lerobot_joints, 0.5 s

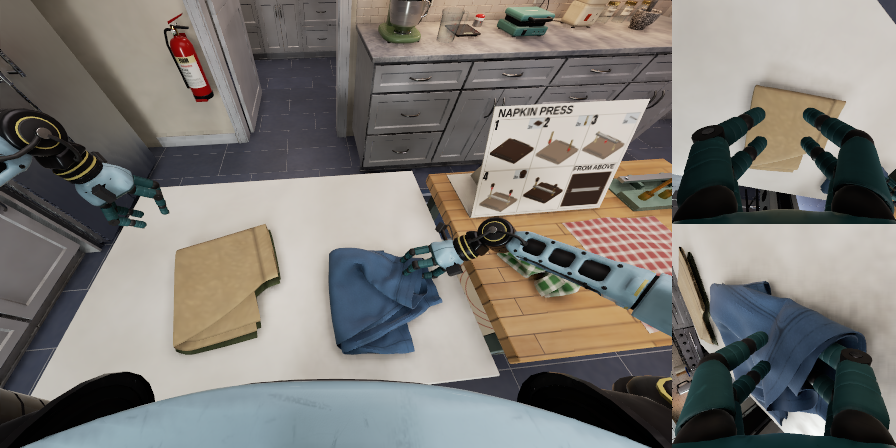R joints 40 71 -71 102 -64 51 -85, 390 -208 40, -2 68 -73, 2 -73 -68, 32, tips 19 -24 131, 19 24 131, -19 24 131, -19 -24 131. L joints 78 84 -76 96 -84 85 -43, 456 436 209, 10 -15 -98, 57 -81 18, 38, tips 19 27 131, 19 -27 131, -19 -27 131, -19 27 131. Torso joints 712. Base. Head 0 54. Camera 126 0 622, 58 0 -81, 0 -100 0
{"right_j1.pos": 39.9, "right_j2.pos": 71.0, "right_j3.pos": -71.1, "right_j4.pos": 102.1, "right_j5.pos": -63.8, "right_j6.pos": 51.0, "right_j7.pos": -85.4, "right_grip.pos": 28, "right_thumb_x.pos": 18.9, "right_thumb_y.pos": -23.8, "right_thumb_z.pos": 130.8, "right_index_x.pos": 18.6, "right_index_y.pos": 24.1, "right_index_z.pos": 131.3, "right_middle_x.pos": -18.6, "right_middle_y.pos": 23.9, "right_middle_z.pos": 131.0, "right_ring_x.pos": -18.6, "right_ring_y.pos": -23.6, "right_ring_z.pos": 131.1, "left_j1.pos": 77.7, "left_j2.pos": 83.5, "left_j3.pos": -75.5, "left_j4.pos": 96.0, "left_j5.pos": -84.3, "left_j6.pos": 84.7, "left_j7.pos": -42.8, "left_grip.pos": 34, "left_thumb_x.pos": 18.6, "left_thumb_y.pos": 27.3, "left_thumb_z.pos": 130.9, "left_index_x.pos": 18.6, "left_index_y.pos": -27.3, "left_index_z.pos": 130.9, "left_middle_x.pos": -18.6, "left_middle_y.pos": -27.4, "left_middle_z.pos": 131.1, "left_ring_x.pos": -18.6, "left_ring_y.pos": 27.4, "left_ring_z.pos": 131.1, "t1.pos": 711.6, "forward.pos": 0.0, "left.pos": 0.0, "turn_left.pos": 0.0, "pan.pos": 0.0, "tilt.pos": 54.4}

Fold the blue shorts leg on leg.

{"right_j1.pos": 39.9, "right_j2.pos": 71.0, "right_j3.pos": -71.1, "right_j4.pos": 102.1, "right_j5.pos": -63.8, "right_j6.pos": 51.0, "right_j7.pos": -85.4, "right_grip.pos": 13, "right_thumb_x.pos": 19.0, "right_thumb_y.pos": -16.4, "right_thumb_z.pos": 129.6, "right_index_x.pos": 18.6, "right_index_y.pos": 12.4, "right_index_z.pos": 128.7, "right_middle_x.pos": -18.6, "right_middle_y.pos": 13.2, "right_middle_z.pos": 128.4, "right_ring_x.pos": -18.6, "right_ring_y.pos": -12.8, "right_ring_z.pos": 128.5, "left_j1.pos": 77.7, "left_j2.pos": 83.5, "left_j3.pos": -75.5, "left_j4.pos": 96.0, "left_j5.pos": -84.3, "left_j6.pos": 84.7, "left_j7.pos": -42.8, "left_grip.pos": 34, "left_thumb_x.pos": 18.6, "left_thumb_y.pos": 27.4, "left_thumb_z.pos": 130.9, "left_index_x.pos": 18.6, "left_index_y.pos": -27.5, "left_index_z.pos": 130.9, "left_middle_x.pos": -18.6, "left_middle_y.pos": -26.8, "left_middle_z.pos": 131.1, "left_ring_x.pos": -18.6, "left_ring_y.pos": 27.2, "left_ring_z.pos": 131.1, "t1.pos": 711.6, "forward.pos": 0.1, "left.pos": 0.1, "turn_left.pos": 0.0, "pan.pos": -0.1, "tilt.pos": 54.3}
